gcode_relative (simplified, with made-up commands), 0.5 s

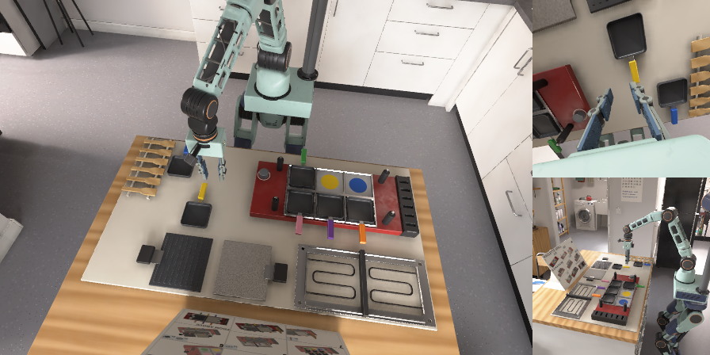R 504 -129 111, -1 1 -100, 2 -100 -1, 40. Base. Camera 1036 79 892, -57 -5 -82, -13 99 4

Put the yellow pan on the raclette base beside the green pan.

G91 G1 X20.0 Y-36.6 Z-38.2
